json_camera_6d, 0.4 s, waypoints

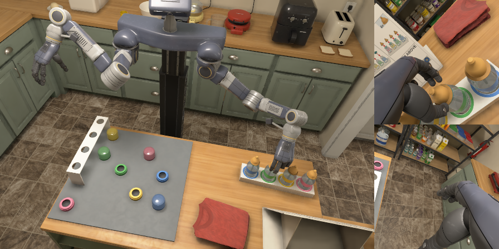R -558 -205 1109, -6 68 73, -57 58 -59, 96, tips 15 -12 123, 21 106 124, 4 106 125, -13 107 122, -28 104 102. L 395 183 1201, -6 68 73, 36 -67 65, 41, tips 15 -19 124, 24 -74 126, 6 -75 125, -10 -40 66, -22 -40 59. Base. Camera 1113, 7 -68 -73
{"right": {"position": [-0.558, -0.205, 1.109], "rotation": [0.819, 0.453, -0.352, -0.570, 0.575, -0.587], "gripper": 0.096, "thumb": [0.015, -0.012, 0.123], "index": [0.021, 0.106, 0.124], "middle": [0.004, 0.106, 0.125], "ring": [-0.013, 0.107, 0.122], "little": [-0.028, 0.104, 0.102]}, "left": {"position": [0.395, 0.183, 1.201], "rotation": [-0.931, -0.303, 0.203, 0.359, -0.666, 0.654], "gripper": 0.041, "thumb": [0.015, -0.019, 0.124], "index": [0.024, -0.074, 0.126], "middle": [0.006, -0.075, 0.125], "ring": [-0.010, -0.040, 0.066], "little": [-0.022, -0.040, 0.059]}, "base": [0.000, 0.000, 0.000]}

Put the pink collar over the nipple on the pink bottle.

{"right": {"position": [-0.558, -0.205, 1.109], "rotation": [0.819, 0.452, -0.352, -0.570, 0.575, -0.587], "gripper": 0.096, "thumb": [0.015, -0.012, 0.123], "index": [0.021, 0.106, 0.124], "middle": [0.004, 0.106, 0.125], "ring": [-0.013, 0.107, 0.122], "little": [-0.028, 0.104, 0.102]}, "left": {"position": [0.395, 0.161, 1.175], "rotation": [-0.931, -0.303, 0.203, 0.359, -0.666, 0.654], "gripper": 0.068, "thumb": [0.015, -0.004, 0.124], "index": [0.024, -0.088, 0.126], "middle": [0.006, -0.089, 0.125], "ring": [-0.010, -0.040, 0.066], "little": [-0.021, -0.040, 0.059]}, "base": [0.000, 0.000, 0.000]}
